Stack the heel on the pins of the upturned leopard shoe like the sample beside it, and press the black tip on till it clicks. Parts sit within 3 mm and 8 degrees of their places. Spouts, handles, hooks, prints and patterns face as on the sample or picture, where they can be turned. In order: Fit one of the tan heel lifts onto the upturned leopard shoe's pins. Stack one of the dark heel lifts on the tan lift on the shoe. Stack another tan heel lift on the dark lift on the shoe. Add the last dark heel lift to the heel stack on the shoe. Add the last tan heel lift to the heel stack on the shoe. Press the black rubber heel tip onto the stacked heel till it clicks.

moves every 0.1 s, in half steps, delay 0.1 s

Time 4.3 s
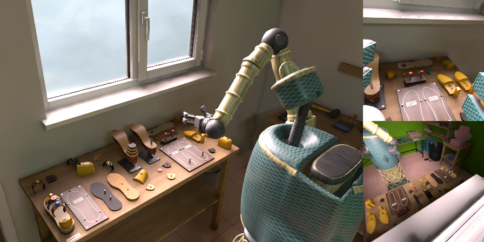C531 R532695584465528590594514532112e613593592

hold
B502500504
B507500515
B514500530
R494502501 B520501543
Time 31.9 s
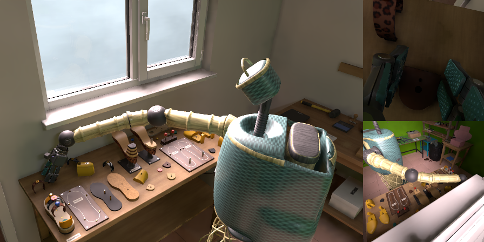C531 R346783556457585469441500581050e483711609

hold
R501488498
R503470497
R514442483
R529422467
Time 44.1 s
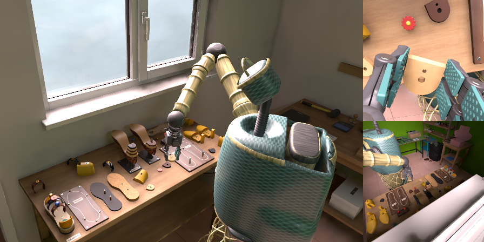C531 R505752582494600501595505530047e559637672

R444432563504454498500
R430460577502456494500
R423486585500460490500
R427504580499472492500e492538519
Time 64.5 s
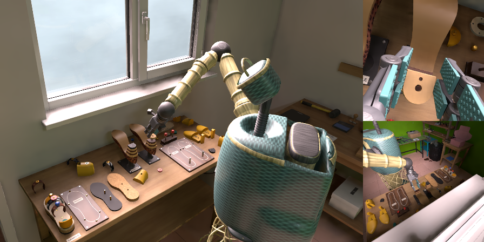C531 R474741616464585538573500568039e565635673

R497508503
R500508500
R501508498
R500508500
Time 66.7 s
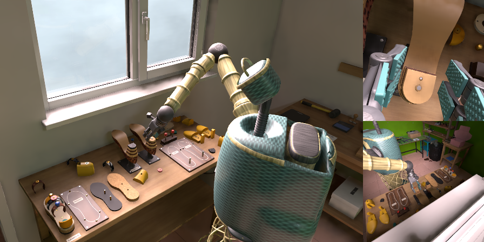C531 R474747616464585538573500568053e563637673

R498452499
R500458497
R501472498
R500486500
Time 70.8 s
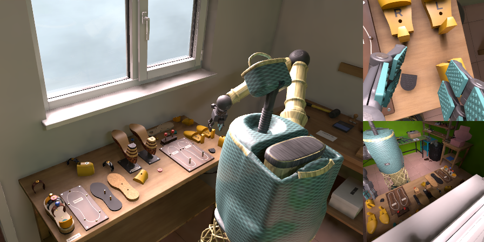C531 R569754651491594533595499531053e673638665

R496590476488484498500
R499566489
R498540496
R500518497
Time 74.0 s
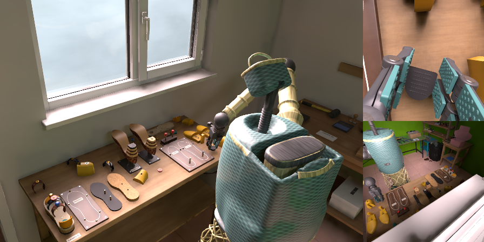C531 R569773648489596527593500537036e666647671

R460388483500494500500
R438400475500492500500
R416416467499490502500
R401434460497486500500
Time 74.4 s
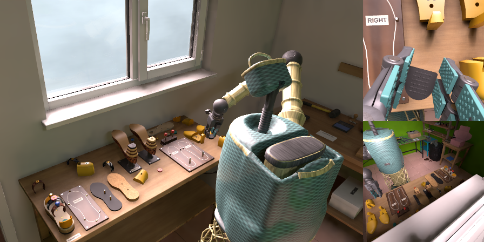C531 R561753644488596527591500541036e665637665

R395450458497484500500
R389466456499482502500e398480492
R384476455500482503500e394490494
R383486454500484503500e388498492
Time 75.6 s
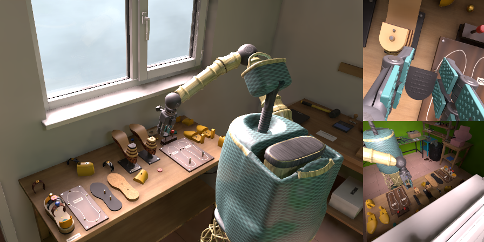C531 R489739615481596521574500568036e597631652

R459504484
R482502493
hold
hold
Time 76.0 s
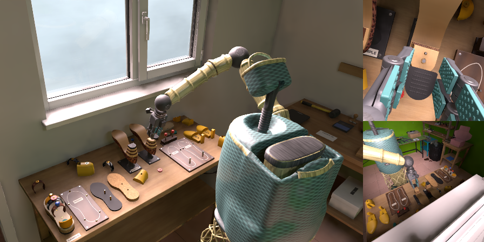C531 R479740611480596521573500568036e587633648

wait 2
R496502505
R494502508
R490502512
R486504514
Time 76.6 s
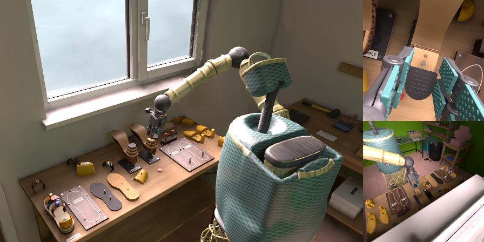C531 R478741611480596521573500568036e587634649

R486506514
R486506514
R488506511
R494508508
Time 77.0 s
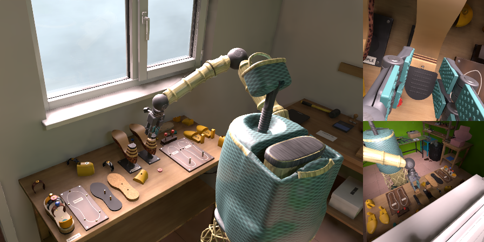C531 R475742615480596521573500568036e586636649

R496508505
R497508503
hold
R498502499
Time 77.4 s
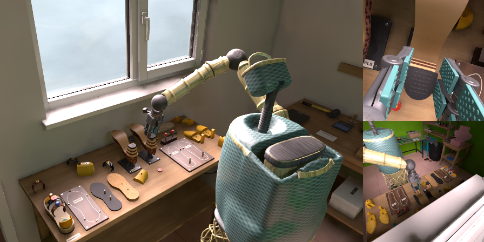C531 R474743616480596521573500568037e585637650

hold
R500500500
hold
hold
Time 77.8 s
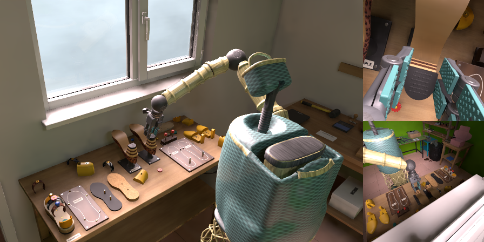C531 R474744616480596521573500568038e585637650

R501502498
R501504498
R500506500
R500506500
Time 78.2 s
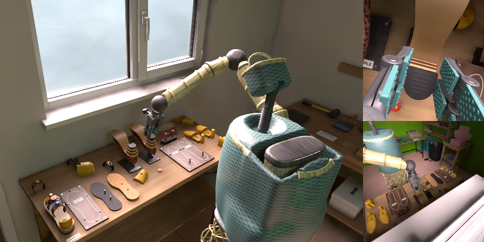C531 R474745616480596521573500568038e584638650

R500506500
R500504500
R500502500
hold
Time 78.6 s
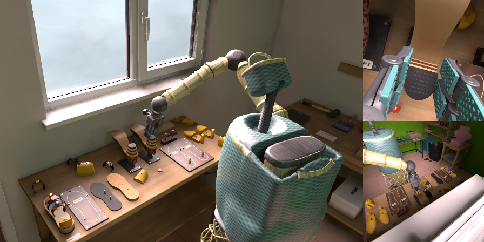C531 R474746616480596521573500568038e584638650

hold
R500506500
R500512500
R499518502
R499524502
R497528503
R497532503
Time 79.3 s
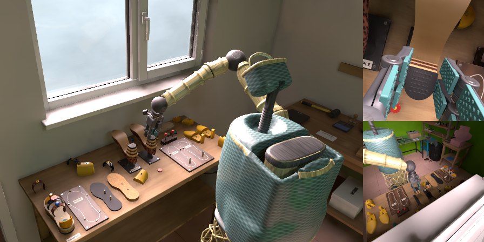C531 R474746616480596521573500568038e584639650

hold
hold
hold
R497524503
R499514502
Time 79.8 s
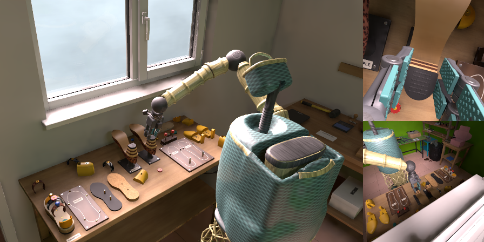C531 R474746616480596521573501568038e584639650

R499508502
R500500500
R500498500
R500496500
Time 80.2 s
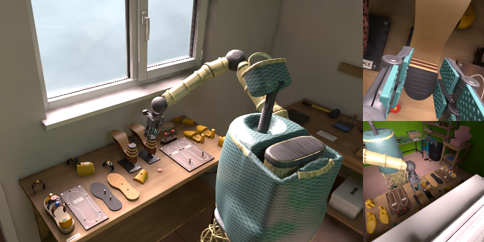C531 R474746616480596521573500568038e584638650

R500494500
hold
hold
R500494500500500500512
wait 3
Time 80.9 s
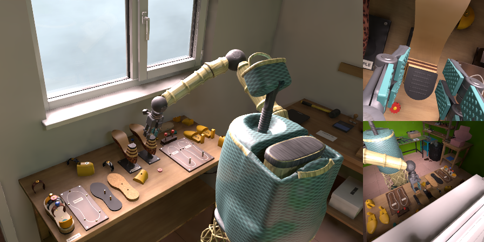C531 R474745616480596521573500568051e584638650

hold
hold
hold
R501488498
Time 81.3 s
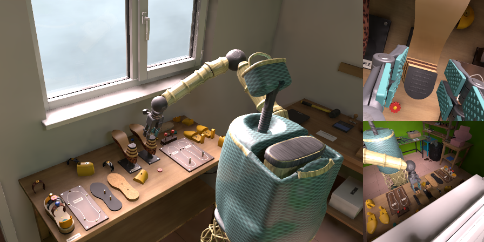C531 R474745616480596521573500568050e584638650

R501472498501500498540
R505448497500500500540
R513428493500500500540
R540422486500500500540
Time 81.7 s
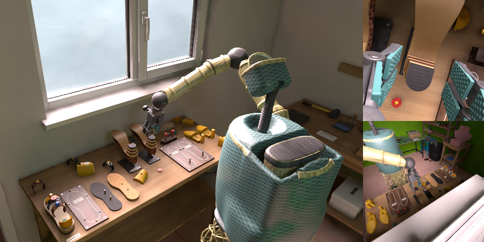C531 R475737616480596521573500568075e586635649

R564428475500500500524
R577448472e566462505
R576466474
R558482480
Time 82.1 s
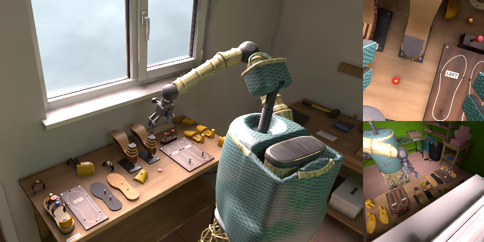C531 R488723611479595522573500568112e599626649

R535490485
R516498493
R504502498
R500502500
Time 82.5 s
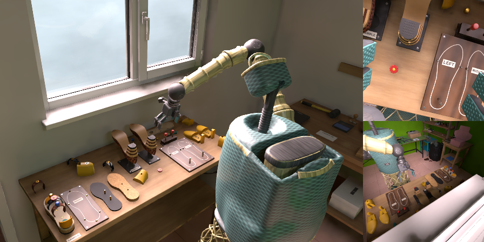C531 R495722608480595522573500568112e606622649

hold
hold
hold
hold
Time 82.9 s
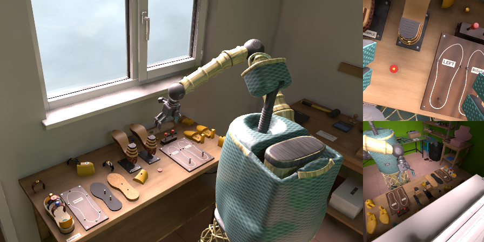C531 R495722608480596521573500568112e606622649

hold
hold
hold
hold
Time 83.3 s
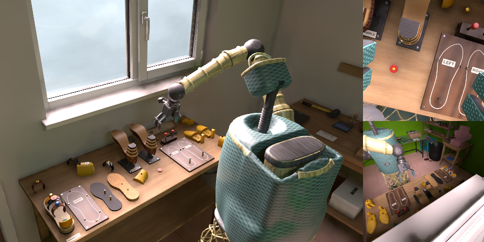C531 R495722608480596521573500568112e605622649

done
